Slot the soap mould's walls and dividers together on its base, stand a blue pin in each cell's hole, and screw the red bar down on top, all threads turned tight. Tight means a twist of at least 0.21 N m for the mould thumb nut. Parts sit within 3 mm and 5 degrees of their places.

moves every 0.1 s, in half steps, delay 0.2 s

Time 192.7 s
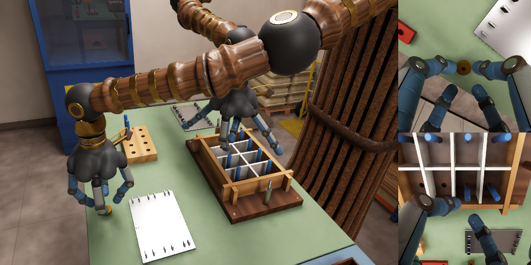C533 R526620426500600500459500409024t500478679i644500660m500522679r358500661e491540523 L444644386501600500597499523042t500530679i531500679m500469679r469500679e542536379

R409496549r498500498e486474561
R408498551e490478559
R409498549
R408498548
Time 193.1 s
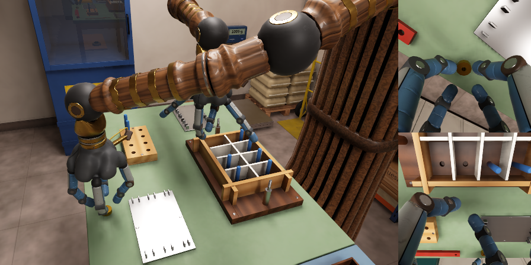C533 R507618435500600500459500409024t500478679i646500657m500522679r354500658e487535537 L444644386501600500597499523042t500530679i531500679m500469679r469500679e542536378

R408496548
R409496549e497480541
R409498549e496478536
R408498548e498482530
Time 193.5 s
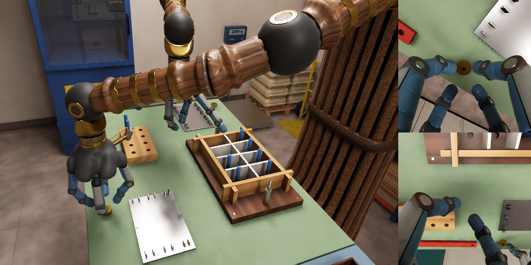C533 R486618446501600500459500409024t500478679i646500657m500522679r354500658e486531549 L444644386501600500597499523042t500530679i531500679m500469679r469500679e542536378

R408496548e499486526
R409496546e499488520
R411498548e500492516
R416504544e501494508
